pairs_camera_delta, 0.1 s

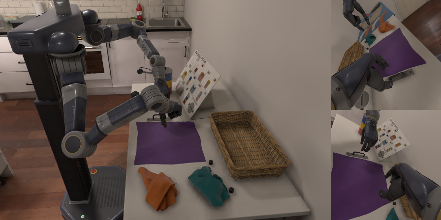R 14 45 982, 7 76 65, 49 -59 64, 26, tips 15 19 124, 15 75 125, 7 44 74, -10 41 66, -21 39 60. L -34 -28 1245, 0 85 53, -21 -52 83, 44, tips 15 -17 124, 24 -76 125, 6 -76 125, -10 -40 66, -22 -39 60. Base. Camera 1604, 0 -83 -55

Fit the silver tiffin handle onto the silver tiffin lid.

R: position x=+0 y=+0 z=+0 rotation rx=-0.1 ry=-0.1 rz=+0.0 grip=+1 thumb thumb_x=+0 thumb_y=+0 thumb_z=+0 index index_x=+0 index_y=-1 index_z=+0 middle middle_x=+0 middle_y=+0 middle_z=+0 ring ring_x=+0 ring_y=+0 ring_z=+0 little little_x=+0 little_y=+0 little_z=+0 | L: position x=+2 y=+10 z=+2 rotation rx=+0.0 ry=+4.4 rz=+2.4 grip=-1 thumb thumb_x=+0 thumb_y=+0 thumb_z=+0 index index_x=+0 index_y=+0 index_z=+0 middle middle_x=+0 middle_y=-1 middle_z=+0 ring ring_x=+0 ring_y=+0 ring_z=+0 little little_x=+0 little_y=+0 little_z=+0 | base forward=+0 left=+0 turn_left=+0.0
